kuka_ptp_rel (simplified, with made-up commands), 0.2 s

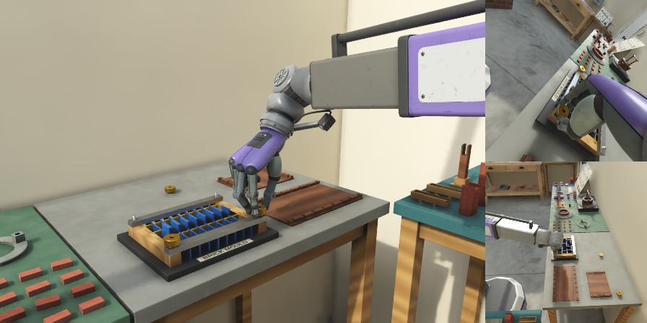R joints 4 82 171 35 -93 -107, 656 63 56, 0 0 -100, -21 98 0, 18, tips 14 32 121, 24 65 123, 6 63 123, -8 31 75, -17 31 66. Torso joints 697. Base. Camera 68 440 337, 83 -49 -27, -51 -86 -1

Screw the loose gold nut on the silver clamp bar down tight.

PTP_REL {A1 0.59, A2 -0.70, A3 -44.3, A4 1.50, A5 14.01, A6 17.25}
GRIP(2.2)
SET_thumb({thumb_x 0.6, thumb_y 3.4, thumb_z -1.4})
SET_index({index_x -0.2, index_y -1.1, index_z -0.1})
SET_middle({middle_x 0.2, middle_y -2.2, middle_z 0.2})
SET_ring({ring_x 0.1, ring_y -0.5, ring_z -1.3})
SET_little({little_x 0.1, little_y -1.6, little_z -2.8})
